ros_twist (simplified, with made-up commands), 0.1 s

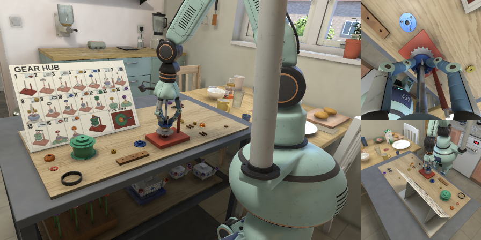R 325 126 106, 1 1 -100, 28 -96 0, 27, tips 0 -21 146, 19 11 146, -19 11 146. Base. Camera -295 715 466, 62 -68 -39, -71 -70 8

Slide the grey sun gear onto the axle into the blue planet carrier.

twist: {linear: {x: 0.000, y: 0.000, z: 0.000}, angular: {x: 0.00, y: 0.00, z: 0.00}}
gripper: {position: 0.029}
thumb: {thumb_x: 0.000, thumb_y: 0.027, thumb_z: -0.001}
index: {index_x: -0.037, index_y: -0.011, index_z: -0.012}
middle: {middle_x: 0.031, middle_y: -0.020, middle_z: -0.002}
cmd_vel: {linear: {x: 0.000, y: 0.000}, angular: {z: 0.00}}
